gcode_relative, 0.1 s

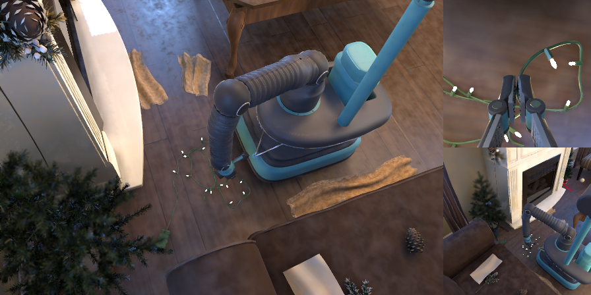R 375 127 90, -28 -6 -96, -24 97 1, 3. Camera 694 669 1532, -20 -42 -89, -94 34 5

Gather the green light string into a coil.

G91 G1 X1.8 Y-7.3 Z0.2 A0.1 B-0.3 C4.1 S0.4
